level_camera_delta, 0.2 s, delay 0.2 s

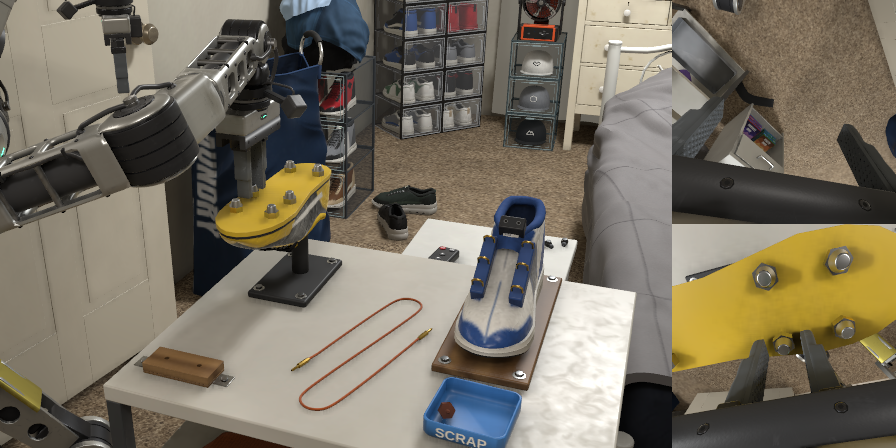R -126 439 1143, 0 100 0, -38 0 -93, 32. L -401 374 1528, 0 100 0, -26 0 97, 110. Base. Camera 633, 0 40 92, 100 1 0

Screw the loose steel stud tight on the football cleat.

R500503500500499500500 L500500500 B500500500
